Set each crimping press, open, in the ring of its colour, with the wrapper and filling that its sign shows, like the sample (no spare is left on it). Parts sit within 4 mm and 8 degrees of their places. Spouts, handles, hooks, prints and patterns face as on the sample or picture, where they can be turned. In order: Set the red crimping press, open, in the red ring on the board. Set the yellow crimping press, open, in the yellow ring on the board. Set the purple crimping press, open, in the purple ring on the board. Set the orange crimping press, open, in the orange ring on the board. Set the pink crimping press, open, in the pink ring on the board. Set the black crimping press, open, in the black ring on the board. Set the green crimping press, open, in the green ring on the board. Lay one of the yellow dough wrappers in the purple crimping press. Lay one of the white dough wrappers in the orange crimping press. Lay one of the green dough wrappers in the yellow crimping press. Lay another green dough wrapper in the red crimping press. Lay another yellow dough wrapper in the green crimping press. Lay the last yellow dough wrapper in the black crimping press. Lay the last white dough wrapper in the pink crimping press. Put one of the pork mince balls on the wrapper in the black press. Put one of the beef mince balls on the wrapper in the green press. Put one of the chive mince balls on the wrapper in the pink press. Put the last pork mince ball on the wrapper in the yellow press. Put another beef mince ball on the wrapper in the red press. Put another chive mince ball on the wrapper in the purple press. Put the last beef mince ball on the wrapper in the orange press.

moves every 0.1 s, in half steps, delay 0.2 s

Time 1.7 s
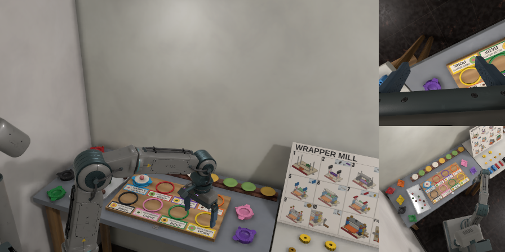C528 R523715481500600501425500566110e443643444

hold
B502500505
B508500518
R500500502 B516501537
B522501554
R499500504 B526502564
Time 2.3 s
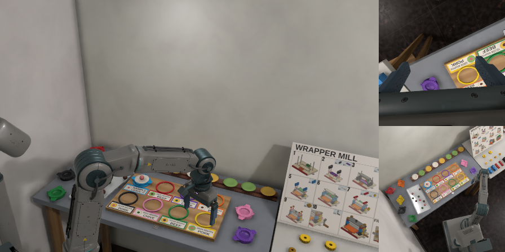C528 R522715483500600501424500565110e444643445

B528502566
B528502563
B524501554
B518501541
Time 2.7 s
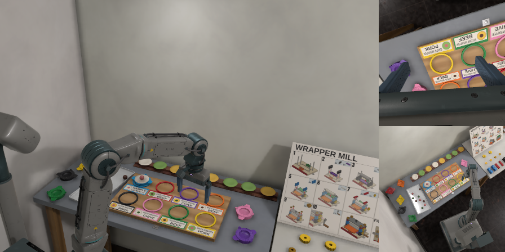C528 R515715513500600501412500548110e446643458

B510500525
R502500498 B506500509
B513500504
B528500508
